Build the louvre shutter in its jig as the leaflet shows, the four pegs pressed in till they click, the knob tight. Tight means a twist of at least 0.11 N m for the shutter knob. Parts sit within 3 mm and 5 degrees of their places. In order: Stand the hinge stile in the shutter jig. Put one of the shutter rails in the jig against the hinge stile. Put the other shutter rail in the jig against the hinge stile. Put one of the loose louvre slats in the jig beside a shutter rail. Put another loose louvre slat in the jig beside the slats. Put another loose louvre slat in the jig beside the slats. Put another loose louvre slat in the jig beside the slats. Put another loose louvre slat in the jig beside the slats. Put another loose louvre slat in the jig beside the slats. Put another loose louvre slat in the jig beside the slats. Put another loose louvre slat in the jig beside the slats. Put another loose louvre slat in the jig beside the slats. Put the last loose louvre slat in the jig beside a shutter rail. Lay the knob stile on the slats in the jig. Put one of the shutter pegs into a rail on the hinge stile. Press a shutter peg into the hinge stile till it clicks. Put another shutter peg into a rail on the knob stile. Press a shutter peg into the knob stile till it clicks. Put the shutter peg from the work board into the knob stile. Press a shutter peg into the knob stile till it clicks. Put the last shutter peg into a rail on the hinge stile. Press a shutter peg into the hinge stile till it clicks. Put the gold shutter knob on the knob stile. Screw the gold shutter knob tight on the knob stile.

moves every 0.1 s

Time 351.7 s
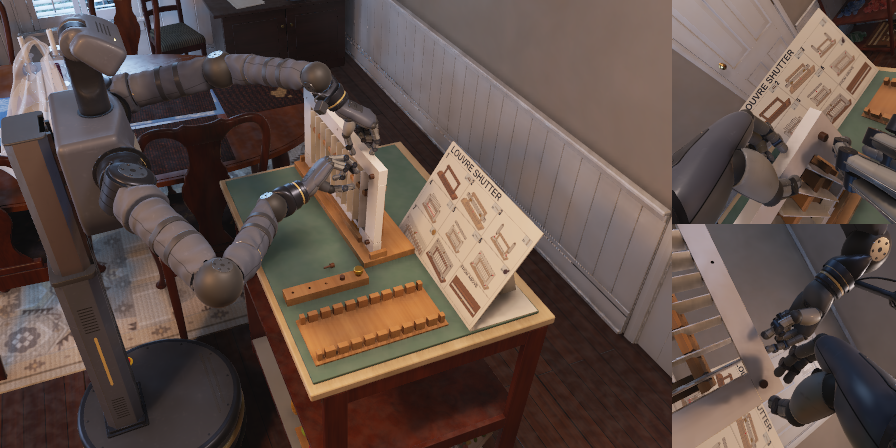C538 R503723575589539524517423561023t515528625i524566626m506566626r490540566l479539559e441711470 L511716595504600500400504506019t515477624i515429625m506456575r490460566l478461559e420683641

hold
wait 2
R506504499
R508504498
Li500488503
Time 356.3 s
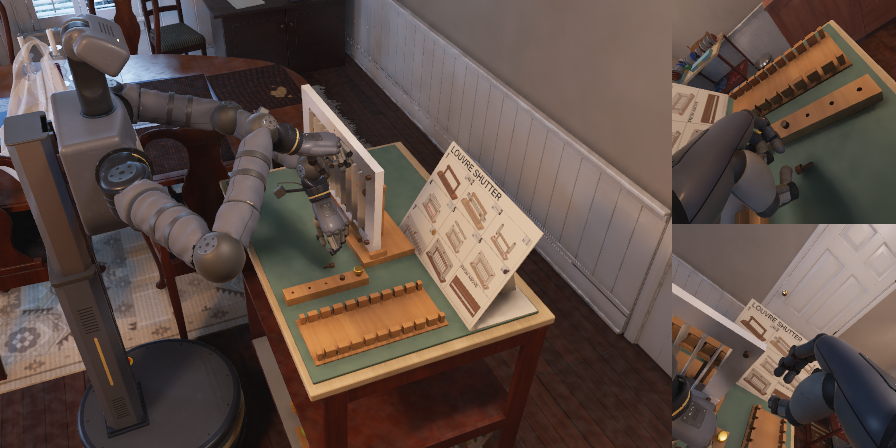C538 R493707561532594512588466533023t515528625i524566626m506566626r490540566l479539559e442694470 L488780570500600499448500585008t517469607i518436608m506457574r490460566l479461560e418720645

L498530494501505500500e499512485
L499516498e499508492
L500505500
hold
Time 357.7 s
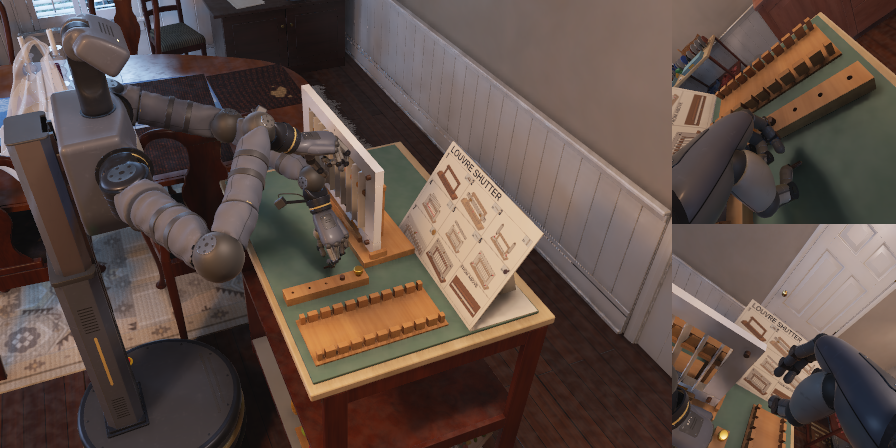C538 R492706561532594512588466533023t515528625i524566626m506566626r490540566l479539559e442694470 L488786569500600500450500587008t517469607i518436608m506457574r490460566l479461560e418724641

L500513499
L499515499
L500514500
L500512500
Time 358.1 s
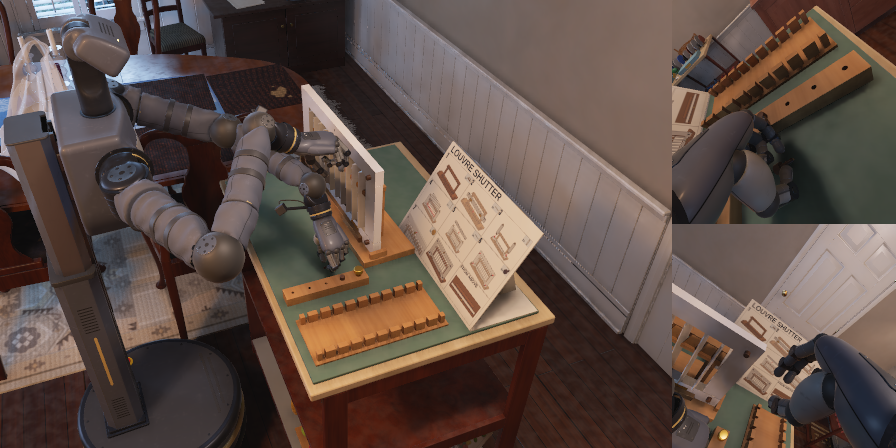C538 R492706560532594512588466533023t515528625i524566626m506566626r490540566l479539559e442694470 L488792569500600500451500587008t517469607i518436608m506457574r490460566l479461560e417728639

L500508500
L499504500
hold
hold
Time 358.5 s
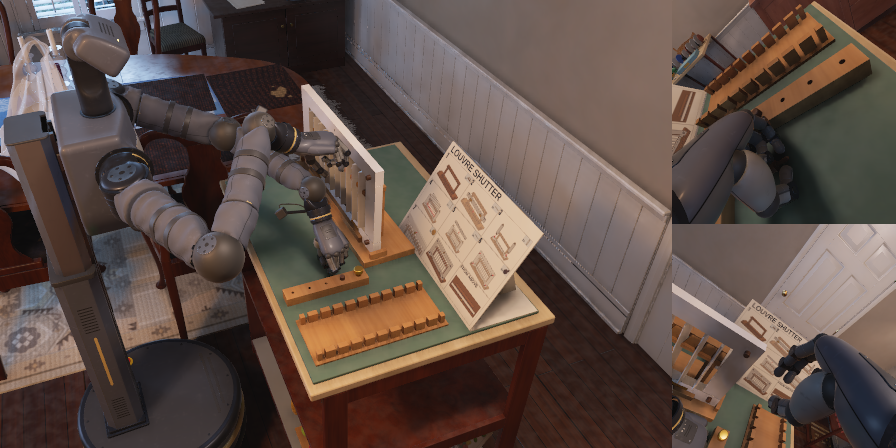C538 R492706560532594512588466533023t515528625i524566626m506566626r490540566l479539559e442694470 L488794569500600500451500587008t517469607i518436608m506457574r490460566l479461560e416729638

hold
Lt500495500i500505500
hold
L500500500i500505500
Li501505500
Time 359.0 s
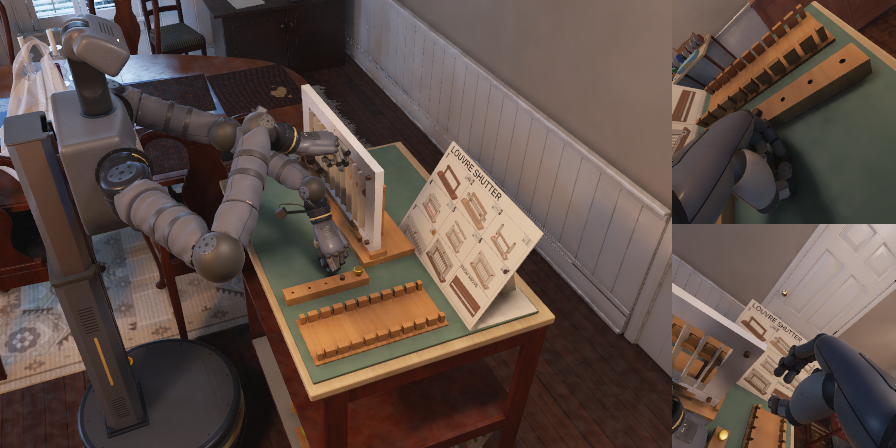C538 R492706560532594512588466533023t515528625i524566626m506566626r490540566l479539559e442694470 L488794569500600500451500587001t517465607i518441608m506457574r490460566l479461560e416729638

L500500500i501505500
Lt500499500i501505500
Lt500498500i500505500
Lt500501499i500501499
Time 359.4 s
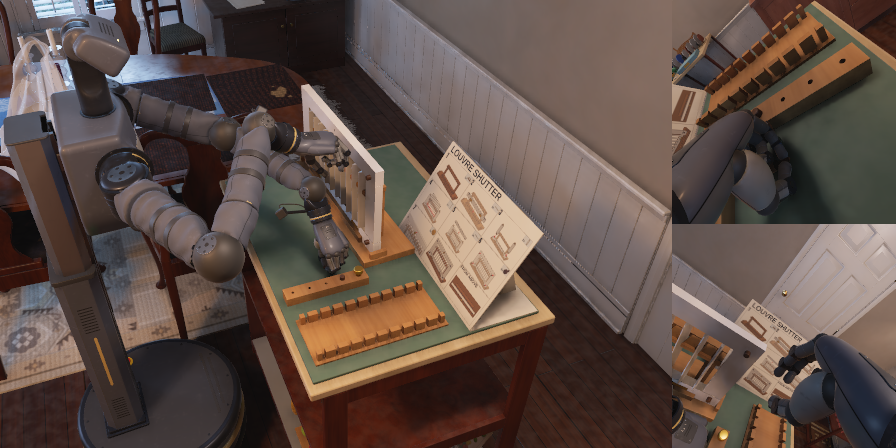C538 R492706560532594512588466533023t515528625i524566626m506566626r490540566l479539559e442694470 L488794569500600500451500587000t517464607i519446609m506457574r490460566l479461560e416729638

Lt500499498i500503498m500500499r500500498l500500499
Lt501497497i501503497m500500497r500500497l501500497
Lt501496498i501504498r500500497
Lm500500497r500500497l501500497
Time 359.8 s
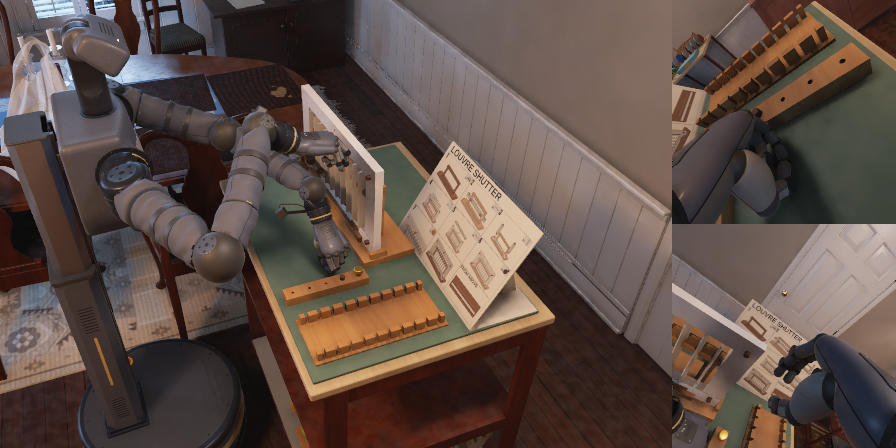C538 R492706560532594512588466533023t515528625i524566626m506566626r490540566l479539559e442694470 L488794569500600500451500587000t518464605i519447607m506457572r490460564l479461557e416729638

L500498500m500500497r500500497l500500498
L500495500m500500497r500500497l500500498
L500492501m500500497r500500497l500500498
L500491501
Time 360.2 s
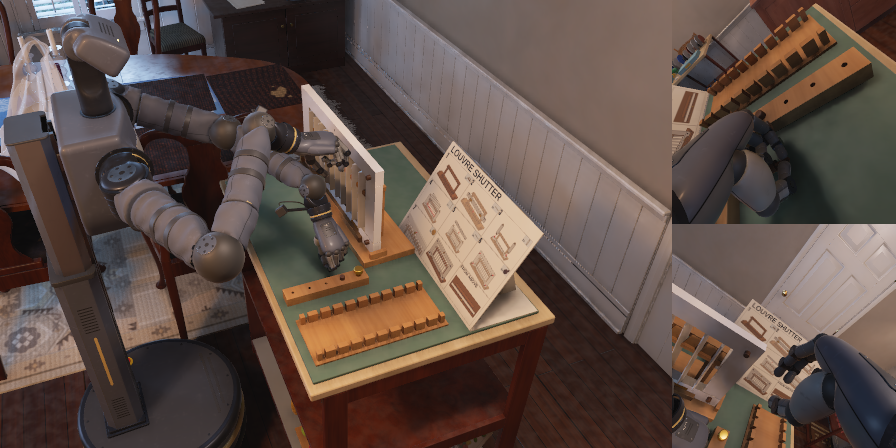C538 R492706560532594512588466533023t515528625i524566626m506566626r490540566l479539559e442694470 L488792569500600500451500587000t518464605i519447608m506457568r490460560l479461555e417728638

L499490500m500500497r500499498l500499498
L499489500
L500487500
L500484500m500499499r499499499l500499499
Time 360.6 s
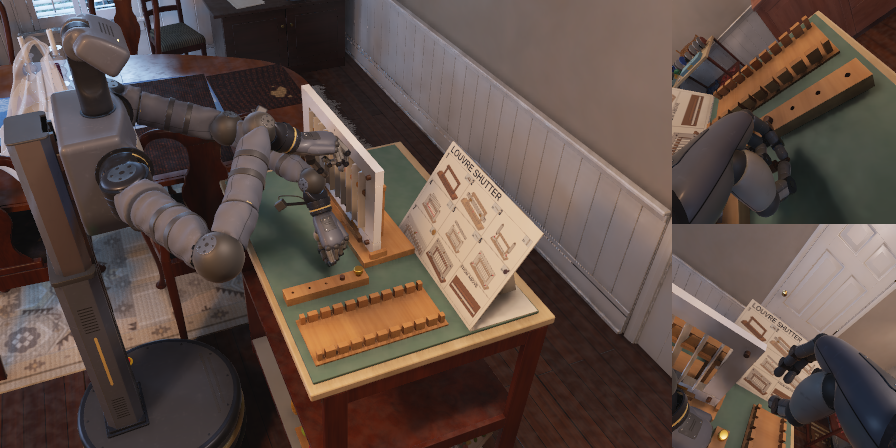C538 R492706560532594512588466533023t515528625i524566626m506566626r490540566l479539559e442694470 L488786569500600500451500587000t518464605i519447608m506456565r490459558l479460553e417726640

L497480504501504498500e503487512
L493475512502510495500e502483523
R499499501 L490475518504514493500e500486526
L489478520504516493500e498490525
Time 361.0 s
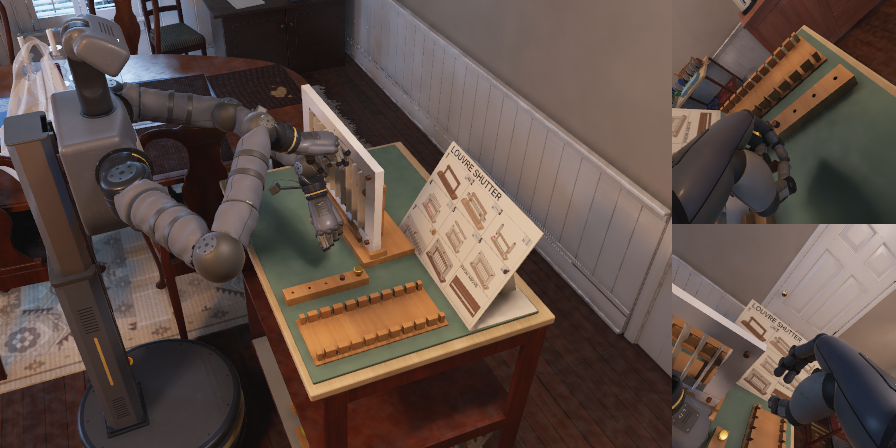C538 R492706561532594512588466533023t515528625i524566626m506566626r490540566l479539559e442694470 L485776574509600504465500594000t518464605i519447608m506456565r490459558l478459552e418720649

L490481519505517494500
L491483519505517495500
R500493501503499500500 L492484518506517495500
R500482503506496502500 L492485519506517495500
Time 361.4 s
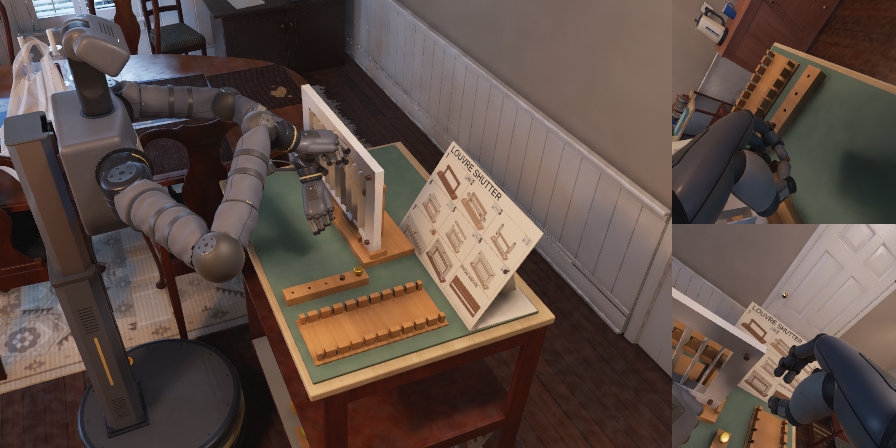C538 R492705561532594514588465533023t515528625i524566626m506566626r490540566l479539559e442694470 L482770582518598508486495599000t518464605i519447608m506456565r490459558l478459552e416716657

R499474508509493504500 L492485519506517496500
R499473516510489505500 L493485518507517496500
R501479524510486506500 L494486517507516496500
R504487527510486506500 L495487516507516497500
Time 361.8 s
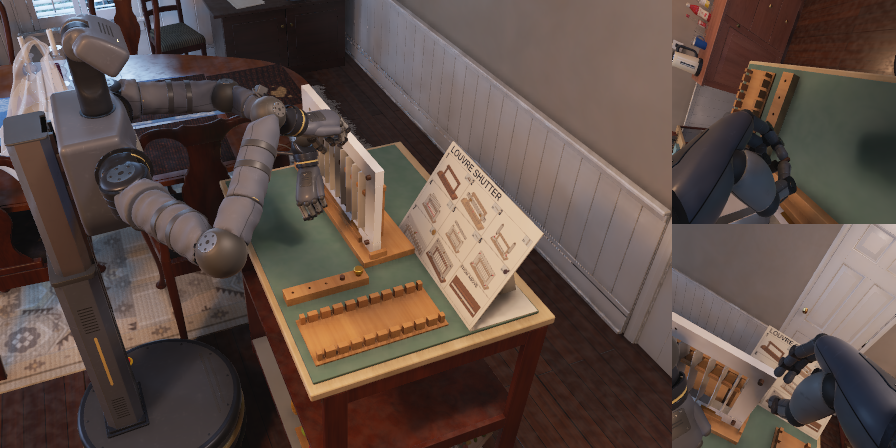C538 R492694570519592533584467543023t515528625i524566626m506566626r490540566l479539559e443693471 L479762590528595512514484598000t518464605i519447608m506456565r490459558l478459552e415712662

R507496527510487507500e508500508 L497488516508517497500e500484504
R509504526511487507500 L497487515508517497500e501485502
R510510522513489507500 L497487513508516497500e501486501
R510517518514491508500 L497488512508516496500e501487501
